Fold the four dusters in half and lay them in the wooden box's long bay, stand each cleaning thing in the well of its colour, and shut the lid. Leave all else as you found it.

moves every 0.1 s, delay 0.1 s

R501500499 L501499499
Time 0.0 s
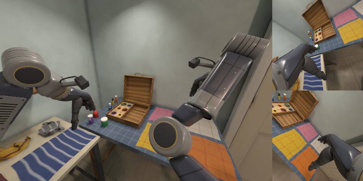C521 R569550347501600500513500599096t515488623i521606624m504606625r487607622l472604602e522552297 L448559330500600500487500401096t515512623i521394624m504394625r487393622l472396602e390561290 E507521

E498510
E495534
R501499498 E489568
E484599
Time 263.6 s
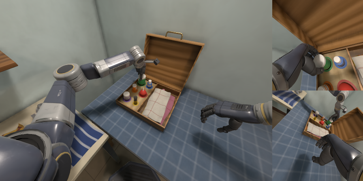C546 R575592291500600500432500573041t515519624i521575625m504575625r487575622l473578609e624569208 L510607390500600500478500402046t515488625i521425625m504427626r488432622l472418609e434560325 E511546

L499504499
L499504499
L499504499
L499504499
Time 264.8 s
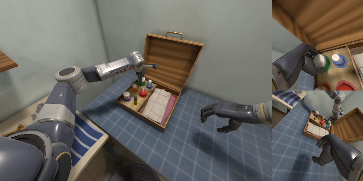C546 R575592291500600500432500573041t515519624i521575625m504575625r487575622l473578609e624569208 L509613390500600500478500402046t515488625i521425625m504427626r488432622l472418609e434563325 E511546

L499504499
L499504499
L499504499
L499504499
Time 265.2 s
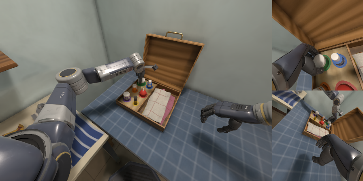C546 R575592291500600500432500573041t515519624i521575625m504575625r487575622l473578609e624569208 L509616390500600500478500402046t515488625i521425625m504427626r488432622l472418609e434565325 E511546

L499503499
L499499499
hold
hold
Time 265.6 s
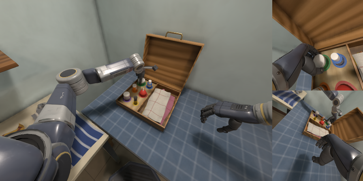C546 R575592291500600500432500573041t515519624i521575625m504575625r487575622l473578609e624569209 L509616390500600500478500402046t515488625i521425625m504427625r488432622l472418609e434565325 E511546

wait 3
Lt501488499i500506499m500505499l500501500
Lt500497500i500501500m500501500l500501500
Lt500501500i500499500m500499500r500499500l500499500
Lt500502500i500498500m500497500r500497500l500496500
Lt500503500i500496500m500496500r500496500
Lt500504500i500494500m500493500r500493500l500495500
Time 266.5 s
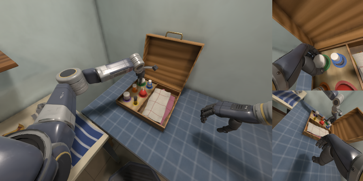C546 R575592291500600500432500573041t515519624i521575625m504575625r487575622l473578609e624569209 L509616390500600500478500402051t515490625i522423625m504425626r488430622l472416609e434565325 E511546

Lt500505500i500492500m500490500r500484500l501497500
Lt500501500r500487500
Lt500499500r500491500l500499500
Li499499500
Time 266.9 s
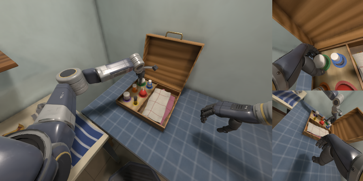C546 R575592291500600500432500573041t515519624i521575625m504575625r487575622l473578609e624569209 L509616390500600500478500402064t515494625i522415625m504415626r488416622l473412609e434565325 E511546

hold
Lt500499500
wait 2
L499491499
L499482499t500501500l500501500
L499473499t500496500i500503501m500502500
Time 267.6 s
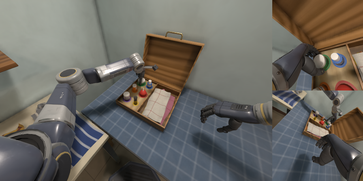C546 R575592291500600500432500573041t515519624i521575625m504575625r487575622l473578609e624569208 L509613389500600500478500402063t515492625i521415625m504414626r487414622l472412609e434563325 E511546

L500467498501501500500t500498500i500503500m500504500r500503500l500503500
L502463492503503499500t500496500l500503500e496482499
L504461486505504498500t500496500i500502500r500506500l500505500e493480498
L507461483506505498500t500498500i500503500m500504500r500503500l500503500
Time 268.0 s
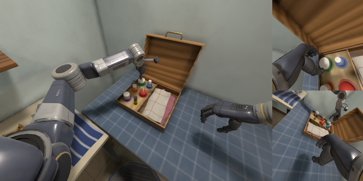C546 R574592291500600500432500573041t515519624i521575625m504575625r487575622l473578609e624569208 L510601388501600502476502403057t515490625i521418625m504418626r488416622l472415609e433558325 E511546

L509462482506506498500t500496500i500505500m500506500r500505500l500505500
L511462485506506498500t500496500i500505500r500504500
L513462489506505498500i500505500m500505500r500505500l500505500e504483499
L514462491506505498500t500496500r500504500e506482499
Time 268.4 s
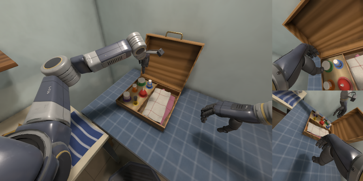C546 R575592291500600500432500573041t515519624i521575625m504575625r487575622l473578609e624568209 L514584382504599511469512406048t515486625i521422625m504423626r488422622l472420609e431551324 E511546

L515461491507505497500t500496500i500504500m500504500r500505500l500504500e506485499
L516462492507505497500t500495500e507487499
L516462492507505497500t500498500r500504500l500504500e509486499
L516462493507505497500t500492498i500505499m500503499e508486498
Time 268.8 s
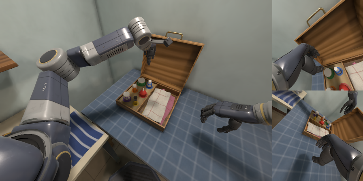C546 R575592291500600500432500573041t515519624i521575625m504575625r487575622l473578609e624569209 L521568379509597520462522410038t515481625i521427625m504428626r488427622l472425609e433544323 E511546

L516462493507505497500t500498500i500501500m500501500r500502500l500503500e509487498
L516461496507505497500t500494499i500503499m500502499e511486498
L518458499506505496500t500499500i500502500m500503500r500502500l500502500
L519458502506504496500t500498500i500501500m500501500
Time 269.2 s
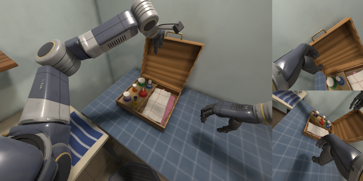C546 R575592291500600500432500573041t515519624i521575625m504575625r487575622l473578609e624569209 L530548377516594531456534417030t515475624i521431625m504430625r488430622l472429609e439536322 E511546

L520460504506504496500t500494499i500503500m500502500r500502500l500502500e525498502
L520468508506505497500t500501500i500499500m501500500
L521478512506504497500t500495499i500502500m500502500
L524486519505503497500t500502501
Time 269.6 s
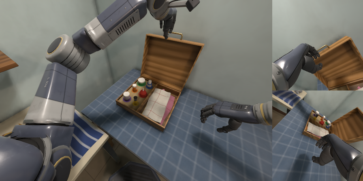C546 R574592291500600500432500573041t515519624i521575625m504575625r487575622l473578609e623569209 L540533380523590537453543423026t515473624i521432625m504432625r488432622l472431609e449535322 E511546

L526493526504502497500t500496500
L524497528503501498500t501490498i500505499m500503499
L520499526503501498500t500501500i500500501m500500501
L513505519m500499501
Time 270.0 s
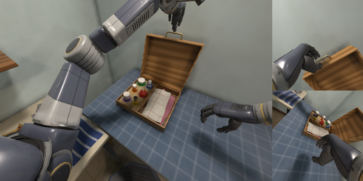C546 R574592291500600500432500573041t515519624i521575625m504575625r487575622l473578609e623569209 L550530390526588540452548426019t516468623i521435625m504434625r488432622l472431609e461535321 E511546

L506511511
L501508504
hold
hold
